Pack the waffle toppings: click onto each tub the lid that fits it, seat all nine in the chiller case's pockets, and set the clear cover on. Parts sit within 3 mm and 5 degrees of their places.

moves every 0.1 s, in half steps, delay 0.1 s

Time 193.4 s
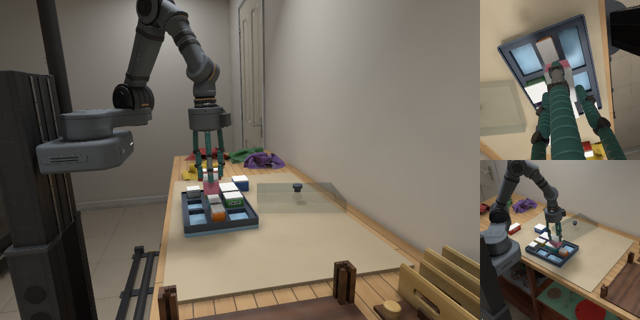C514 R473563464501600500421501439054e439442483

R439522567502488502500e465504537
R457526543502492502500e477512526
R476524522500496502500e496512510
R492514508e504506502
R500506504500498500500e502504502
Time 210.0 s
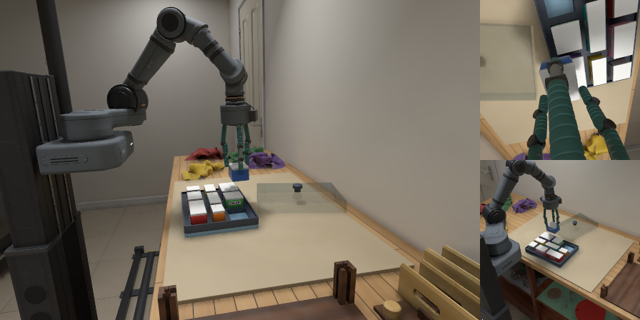C514 R497562489501600501426501433068e452450494

R498508390498498502500
R498514396e513514444
R498520406
R497522434
R501522464
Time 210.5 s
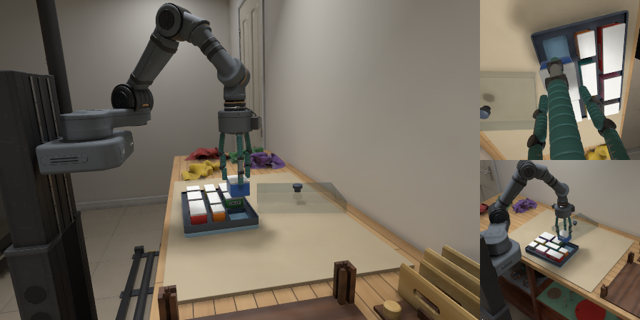C514 R497566458500600500426500432068e457453475

R502516486
R500506496
R500500500500498500500
hold
hold
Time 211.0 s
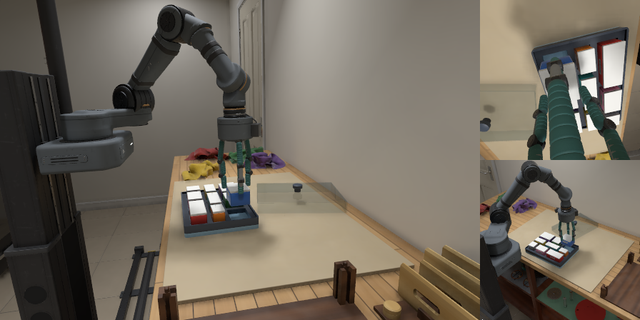C514 R497569455500600500427500432068e458455474

R500512502500502500500
R500524504
R500536502
R500542500
R500534500500500498500
